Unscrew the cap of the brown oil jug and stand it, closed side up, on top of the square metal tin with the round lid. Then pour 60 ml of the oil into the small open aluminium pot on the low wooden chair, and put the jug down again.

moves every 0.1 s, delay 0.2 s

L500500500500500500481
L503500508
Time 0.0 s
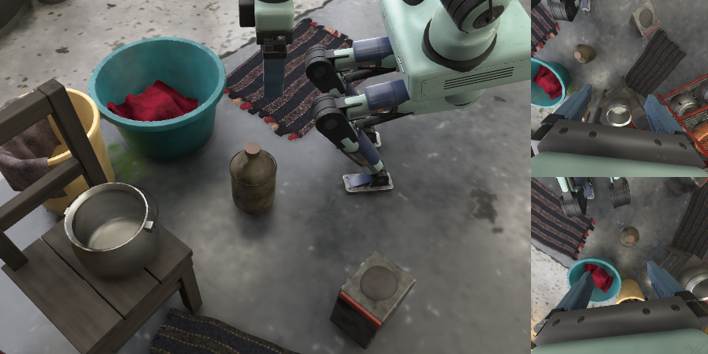C552 R498628476500600500504500400094e551555527 L503612388500600500505500400094e570553421

L507501520500499500500
L513503536500497500500
L519508548500496500500
L524516554500494500500
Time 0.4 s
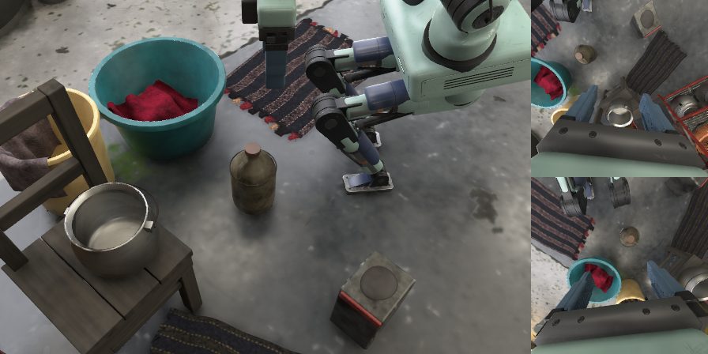C552 R498628476500600500504500400094e551555527 L504612392500600500505500400075e572552422

L528524556500492500500
L529534553500490500500
L529542549501489500500
L528550542501488500500
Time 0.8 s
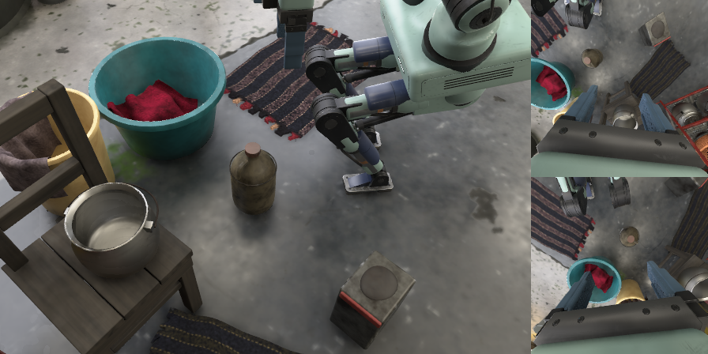C552 R498628476500600500505500400094e551555527 L512618410500600500513500401075e583546425

L526556536501486500500
L523561529500485500500
L520564524500484499500
L517567520500483500500
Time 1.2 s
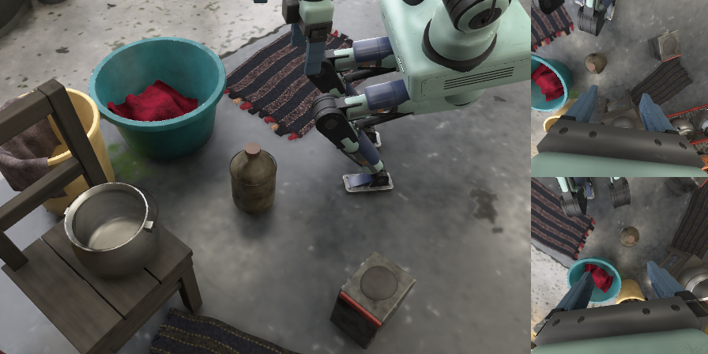C552 R498628476500600500505500400094e551555527 L522637425500600500530500404075e588544426

L514568517501482500500
L510569515501482500500
L506570513501481500500
L502570512500480500500
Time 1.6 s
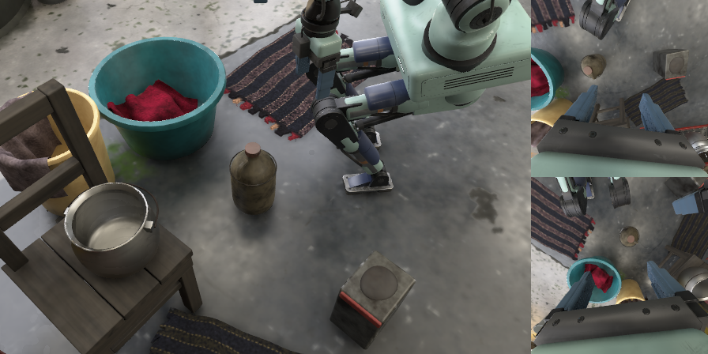C552 R498628476500600500505500400094e551555527 L526660431500600500548500412075e578548425

L498570511500478500500
L492569512500477500500
L486569512500476501500
L479566514500474501500
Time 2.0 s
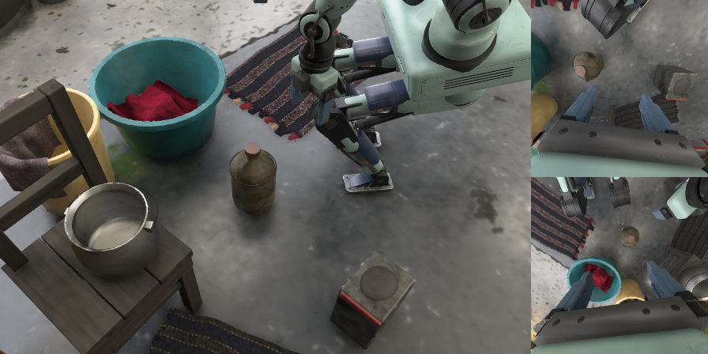C552 R498628476500600500505500400094e551555527 L526684435501600500568500427075e558559423

L472563516500473501500
L464557519500472500500
L457551522500472500500
L451544525500473500500
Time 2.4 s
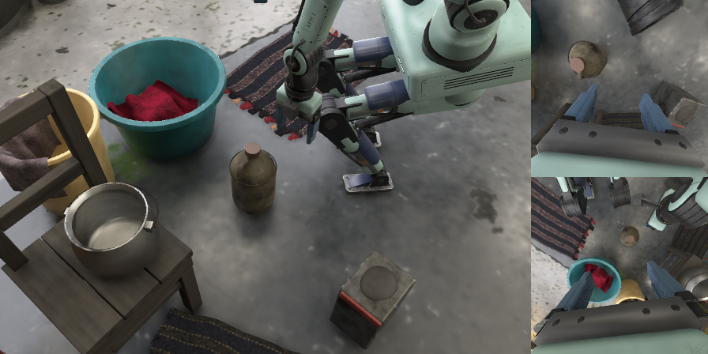C552 R498628476500600500505500400094e551555527 L518706440500600500587500451075e539576431

L447538529500474501500
L448534530500476501500
L451531530500479501500e482546519
L461530524500485500500
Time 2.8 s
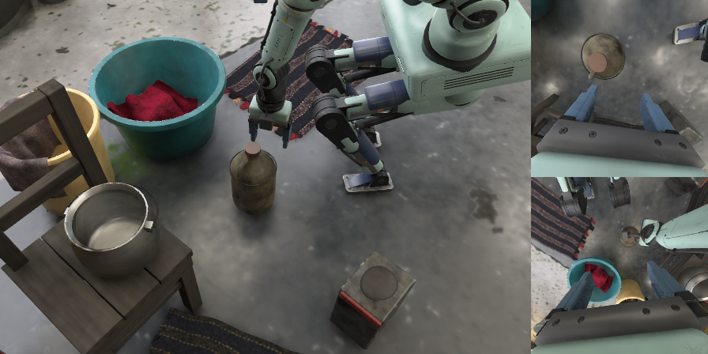C552 R498628476500600500505500400094e551555527 L500720449500600500598500480075e529593438

L473529517500491500500
L485523509
L493514505500498501500
hold
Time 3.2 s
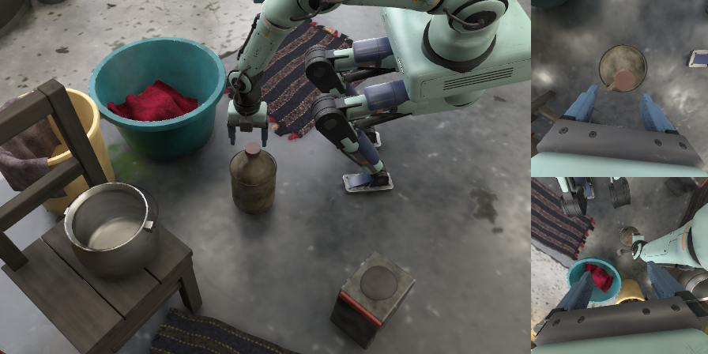C552 R498628476500600500505500400094e551556527 L490729455501600500600499493075e525604442

hold
hold
L501500500
L504503503500497500500
L509508505500493500500
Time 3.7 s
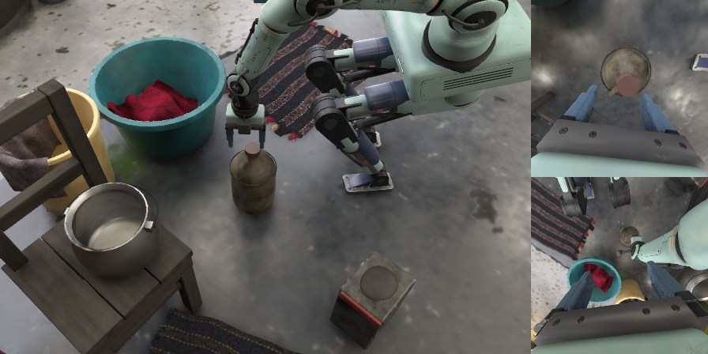C552 R498628476500600500505500400094e551556527 L489732456500600500600500495075e524608443

L511516507500489500500
L511522506499488500500
L507524504500490500500
L503522502500492500500
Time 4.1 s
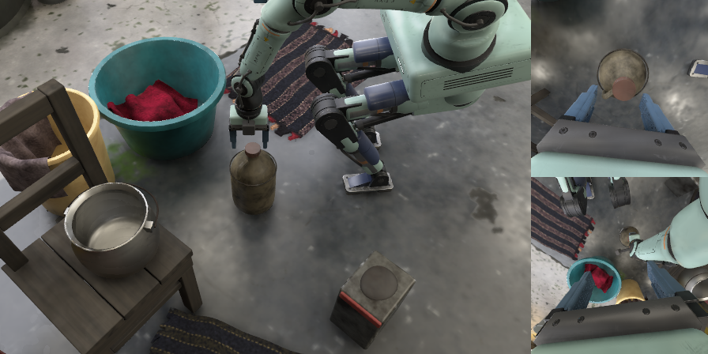C552 R498628476500600500505500400094e551556527 L492735457500600500600500503075e524609445

L501515500
hold
hold
hold
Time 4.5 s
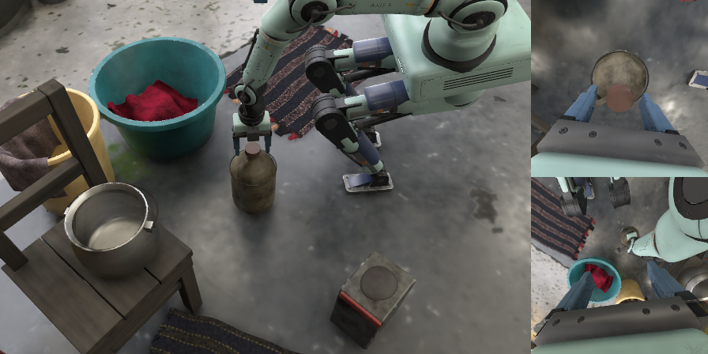C552 R498628476500600500505500400094e551556527 L493742458500600500599500512075e523615448

L500500500500500500460
L500500500500500500460
L500500500500500500460
L500500500500500500460
L500500500500500500490
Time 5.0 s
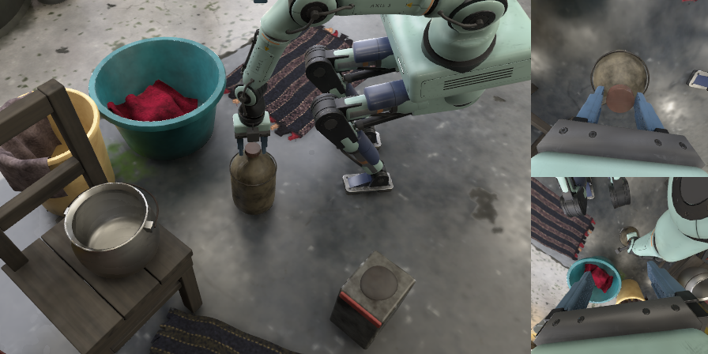C552 R498628476500600500505500400094e551556527 L493742458500600500599500512044e523615448

L500500500500500500490
L500500500500500500490
hold
hold
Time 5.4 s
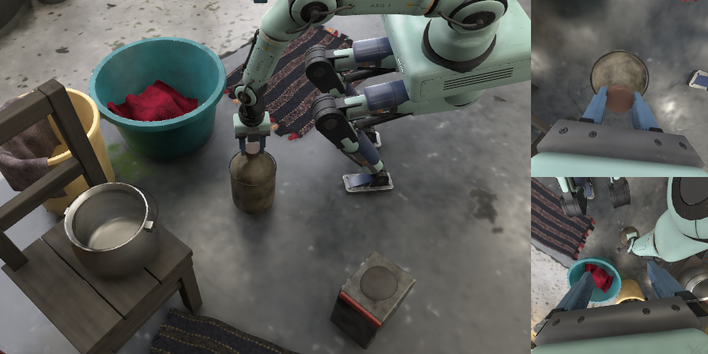C552 R498628476500600500505500400094e551556527 L493742458500600500599500512044e523615448

hold
hold
L500500500500521500500
L500500500500543500500
